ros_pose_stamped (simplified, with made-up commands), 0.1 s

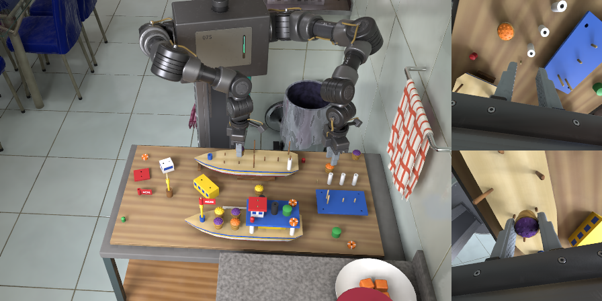R 459 4 112, 1 1 -100, 95 -32 0, 32. L 580 310 137, 0 0 -100, 100 9 0, 30. Base. Camera 1683 -233 1328, -71 11 -70, 16 99 -1
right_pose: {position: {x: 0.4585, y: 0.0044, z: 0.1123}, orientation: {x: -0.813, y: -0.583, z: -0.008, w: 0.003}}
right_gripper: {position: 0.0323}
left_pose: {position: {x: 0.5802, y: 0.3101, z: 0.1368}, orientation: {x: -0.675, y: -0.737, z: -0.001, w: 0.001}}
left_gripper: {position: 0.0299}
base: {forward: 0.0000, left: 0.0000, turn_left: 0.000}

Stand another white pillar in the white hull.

right_pose: {position: {x: 0.4364, y: 0.0065, z: 0.1024}, orientation: {x: -0.788, y: -0.615, z: -0.007, w: 0.005}}
right_gripper: {position: 0.0000}
left_pose: {position: {x: 0.5932, y: 0.3459, z: 0.1122}, orientation: {x: -0.676, y: -0.737, z: -0.001, w: 0.001}}
